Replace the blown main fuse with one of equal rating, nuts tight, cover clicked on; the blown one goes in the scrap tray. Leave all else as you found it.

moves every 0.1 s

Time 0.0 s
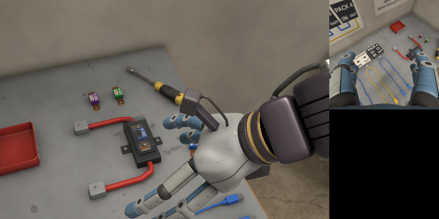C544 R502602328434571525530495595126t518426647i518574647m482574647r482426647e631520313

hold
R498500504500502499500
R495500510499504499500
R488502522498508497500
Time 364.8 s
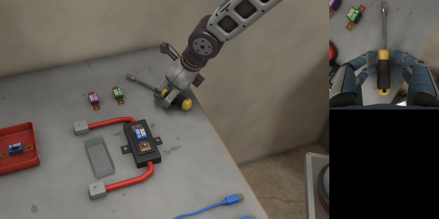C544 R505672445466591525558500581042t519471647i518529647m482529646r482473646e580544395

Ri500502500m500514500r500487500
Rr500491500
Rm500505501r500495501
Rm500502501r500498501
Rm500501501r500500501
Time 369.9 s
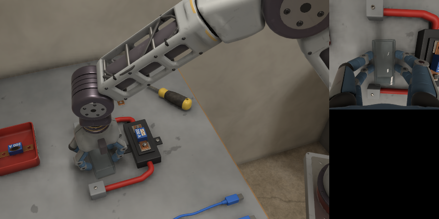C544 R463672390491597520591500541046t518469647i518531647m482531647r482470647e548559375

Rt500525491i500464485m500465486r500535486
Rt500535485i500452475m500453476r500546476
hold
Ri500454476
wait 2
R500487500
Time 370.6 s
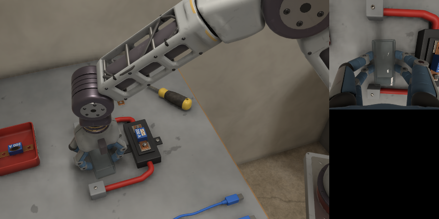C544 R463672390491597520591500541041t518472646i518529646m482529646r482472646e548559375

R501474501
R509462505500501500500
R520462510
R536473517500503500500
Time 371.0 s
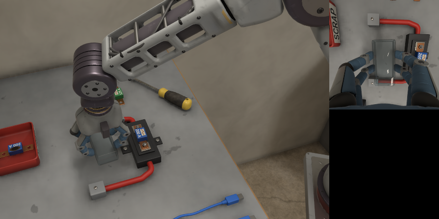C544 R467659392491597521592500540041t518472646i518529646m482529646r482472646e556553375

R546491522500504500500
R546499522501504500500
R537502518501503499500
R523508511500502499500
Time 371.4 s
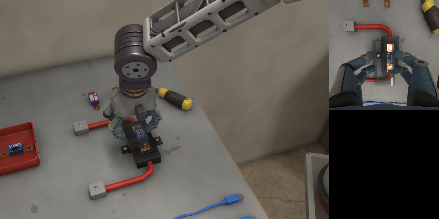C544 R485656400492597522594500535041t518472646i518529646m482529646r482472646e570546378

R510514505
R503517501
R501516500
R500510500
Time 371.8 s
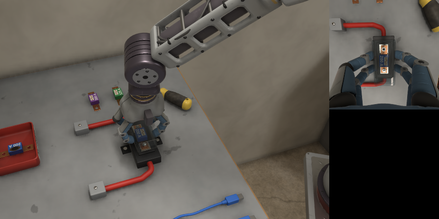C544 R487662402492597521594500535041t518472646i518529646m482529646r482472646e569547379

hold
hold
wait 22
R500503500
R500505500
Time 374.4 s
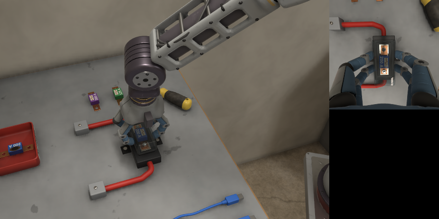C544 R487664402492597521594500535041t518472646i518529646m482529646r482472646e568547379

R500506500
R500506500
hold
hold
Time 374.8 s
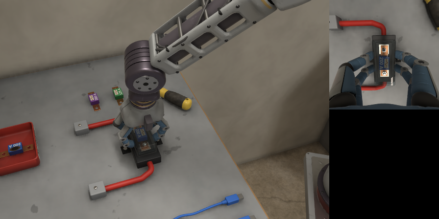C544 R487666402492597521594500535041t518472646i518529646m482529646r482472646e567547379

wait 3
R500504500
R500507501
R500510501
R500513501
R500515501
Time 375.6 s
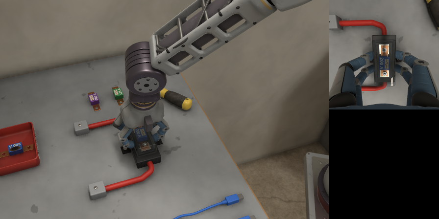C544 R487667401492597522594500535041t518472646i518529646m482529645r482472645e567548379

R500517502
R500517502
R500517502499500499500
R500517502498500498500
hold
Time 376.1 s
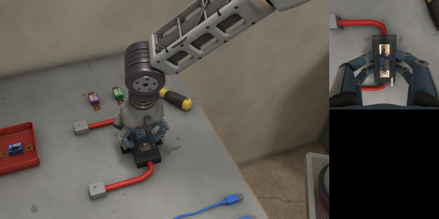C544 R487667401492598521594500535041t518473645i518530645m482529645r482473645e566548379

hold
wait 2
R500512502
R501507501500501499500
R501502501500501500500
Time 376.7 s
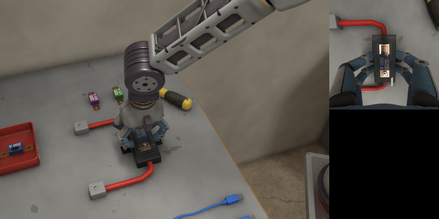C544 R487667401492597521594500535041t518473645i518529645m482529645r482473645e566548379

R501499500500500500500
R501498500
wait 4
Rt500517495i500474492m500475492r500525492
Rt500501500i500499500m500499500r500501500
Rt500499500i500501500m500501500r500500501
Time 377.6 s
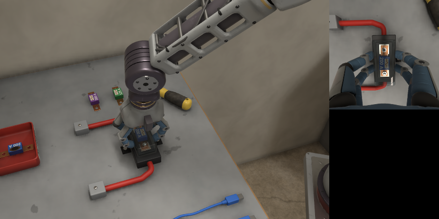C544 R487666401492597521594500535043t518471646i518530646m482530646r482471646e567548379

Rr500500499
Rt500500499
Ri500501500m500501500r500500499
Rt500497500i500504500m500504500r500496500
Rt500491500i500509500m500509500r500491500
